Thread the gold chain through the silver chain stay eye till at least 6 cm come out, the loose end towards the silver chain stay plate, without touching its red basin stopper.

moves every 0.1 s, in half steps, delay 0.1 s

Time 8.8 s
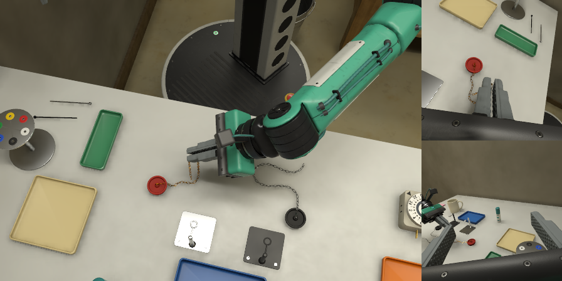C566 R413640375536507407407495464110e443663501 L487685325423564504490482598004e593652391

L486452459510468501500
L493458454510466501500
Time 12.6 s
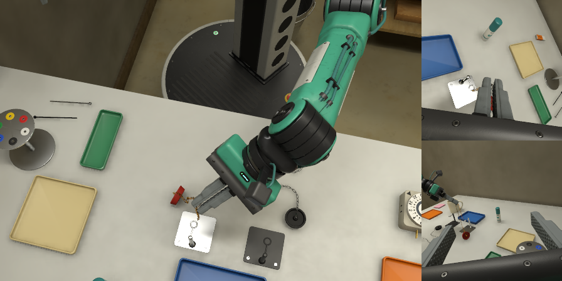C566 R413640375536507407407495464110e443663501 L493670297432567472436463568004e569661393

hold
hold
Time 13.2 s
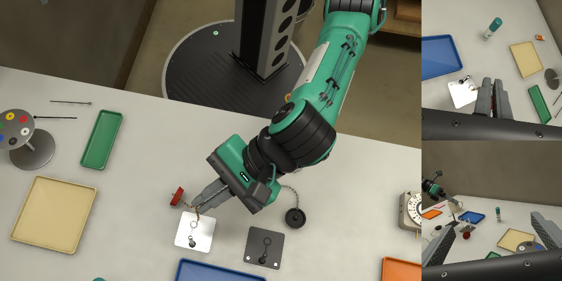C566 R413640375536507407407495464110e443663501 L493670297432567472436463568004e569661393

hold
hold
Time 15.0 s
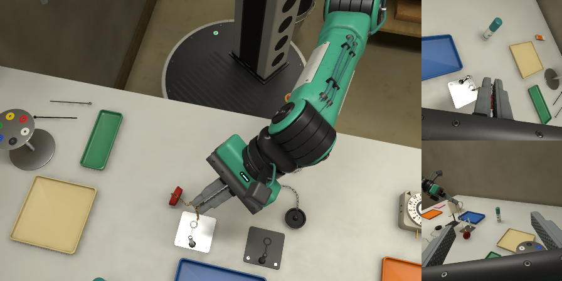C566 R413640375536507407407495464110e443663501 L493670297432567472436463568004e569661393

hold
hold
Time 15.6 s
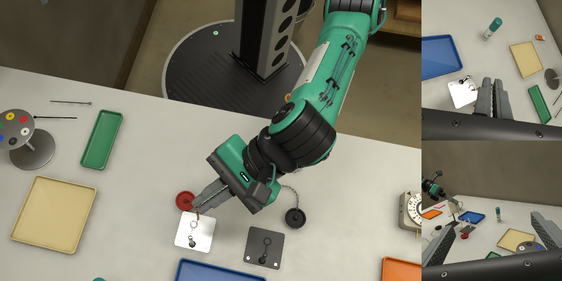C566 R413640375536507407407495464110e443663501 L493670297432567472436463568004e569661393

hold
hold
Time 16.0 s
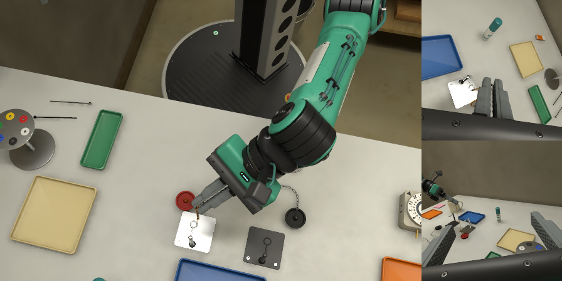C566 R413640375536507407407495464110e443663501 L493670297432567472436463568004e569661393

hold
hold
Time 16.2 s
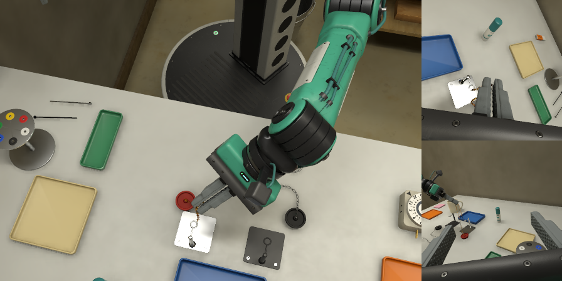C566 R413640375536507407407495464110e443663501 L493670297432567472436463568004e569661393

hold
hold
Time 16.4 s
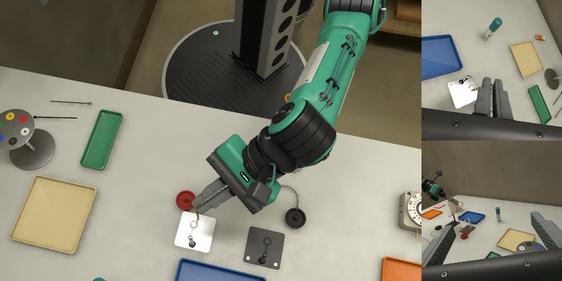C566 R413640375536507407407495464110e443663501 L493670297432567472436463568004e569661393

hold
hold
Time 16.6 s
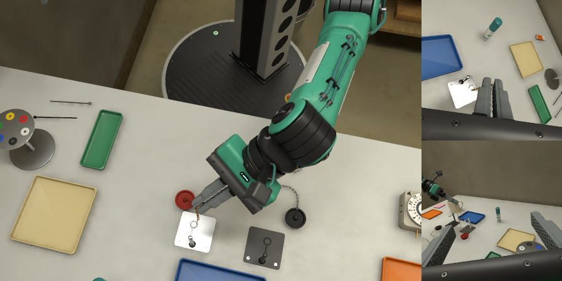C566 R413640375536507407407495464110e443663501 L493670297432567472436463568004e569661393

hold
hold
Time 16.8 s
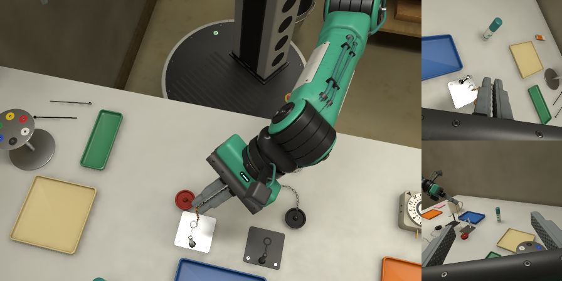C566 R413640375536507407407495464110e443663501 L493670297432567472436463568004e569661393

hold
hold
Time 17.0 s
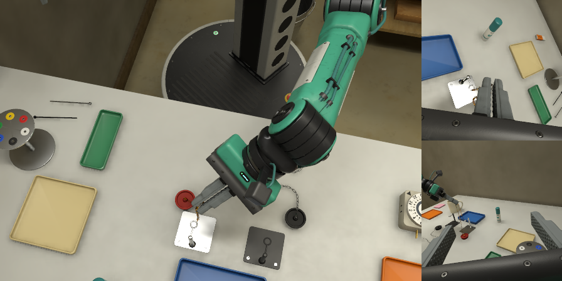C566 R413640375536507407407495464110e443663501 L493670297432567472436463568004e569661393

hold
hold
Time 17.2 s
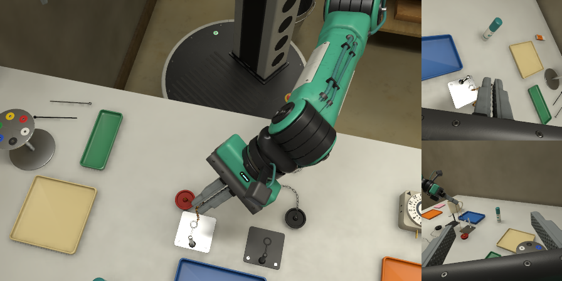C566 R413640375536507407407495464110e443663501 L493670297432567472436463568004e569661393

hold
hold
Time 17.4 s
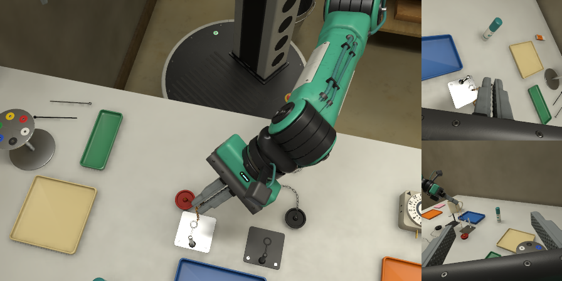C566 R413640375536507407407495464110e443663501 L493670297432567472436463568004e569661393

hold
hold
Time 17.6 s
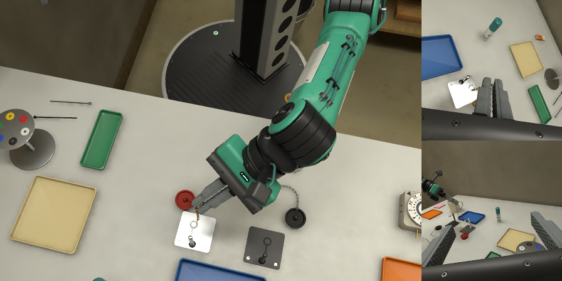C566 R413640375536507407407495464110e443663501 L493670297432567472436463568004e569661393

hold
hold
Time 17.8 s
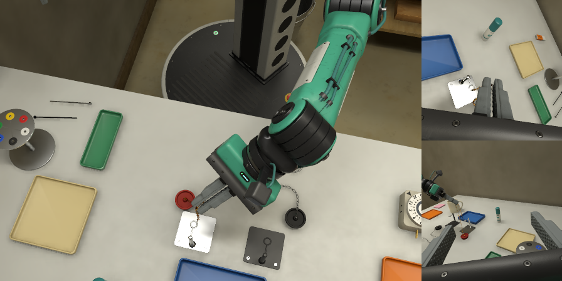C566 R413640375536507407407495464110e443663501 L493670297432567472436463568004e569661393

hold
hold
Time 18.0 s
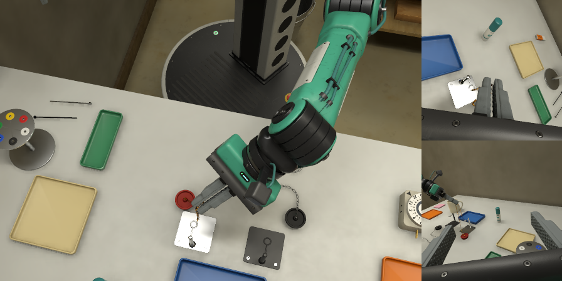C566 R413640375536507407407495464110e443663501 L493670297432567472436463568004e569661393

L498498502e486504503
L498500502e475506507
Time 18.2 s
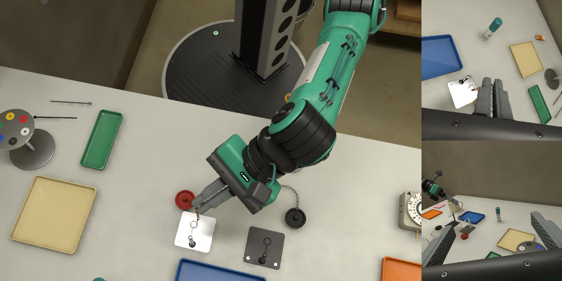C566 R413640375536507407407495464110e443663501 L493670297432567472436463568004e568661393

L496500500e471508507
L494502501e470506505
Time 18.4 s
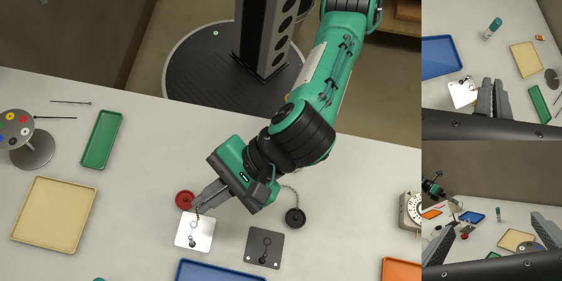C566 R413640375536507407407495464110e443663501 L493670297432567472436463568004e566661394

L496504500e472506505
L496504500e472506505
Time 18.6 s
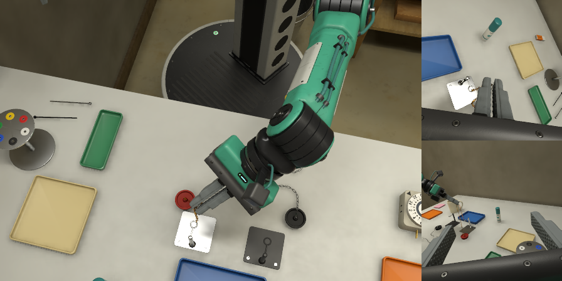C566 R413640375536507407407495464110e443663501 L492671296432567472436463568004e563662395

L496504500e473504507
L498506502e473504507
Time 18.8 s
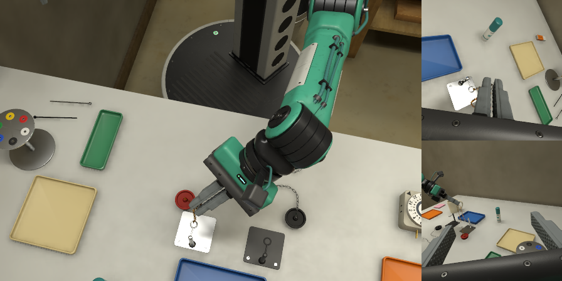C566 R413640375536507407407495464110e443663501 L492671296431567472436463568004e559663396

L498508502e473504509
L500510502e475504509
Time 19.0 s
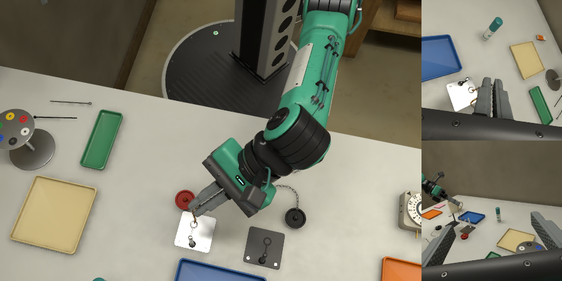C566 R413640375536507407407495464110e443663501 L492672296432567472436463568004e558663396

L500510502e475502509
L500512502500498500500e477502508
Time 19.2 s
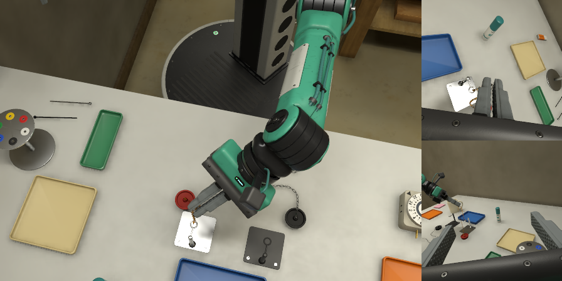C566 R413640375536507407407495464110e443663501 L492673296431567472436463568004e555664397

L500512502e486502505
L500512504e494502505
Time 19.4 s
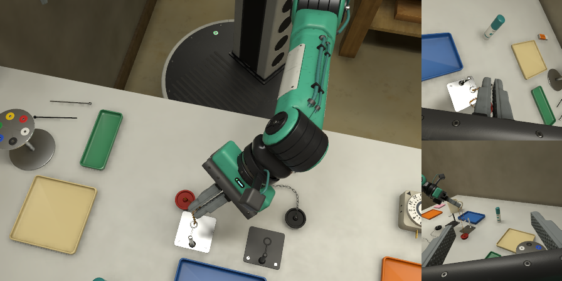C566 R413640375536507407407495464110e443663501 L492675296432567472436463567004e553664398

L502510502
L502510502
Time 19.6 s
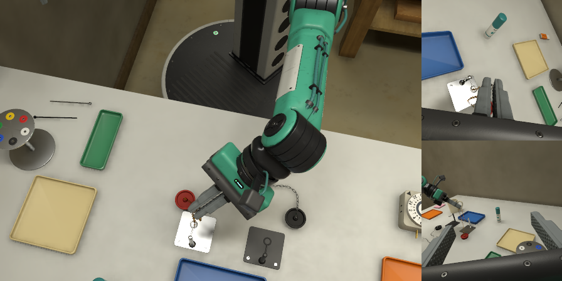C566 R413640375536507407407495464110e443663501 L491677296432567472436463567004e552664399

L500510502
L500510502
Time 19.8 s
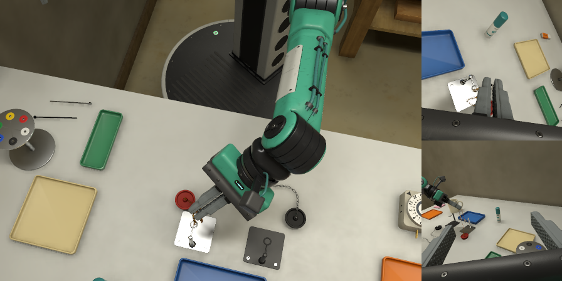C566 R413640375536507407407495464110e443663501 L492678296432567471436463567004e552664399

L500506502
hold
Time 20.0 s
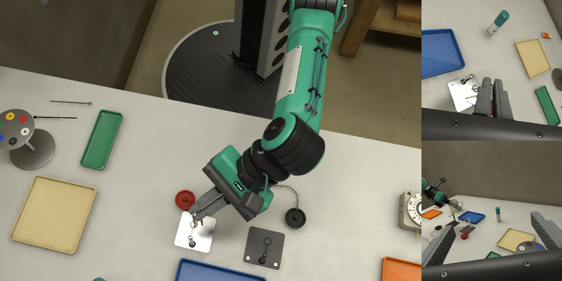C566 R413640375536507407407495464110e443663501 L491679296432567472436463567004e552664400

hold
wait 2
L500506502
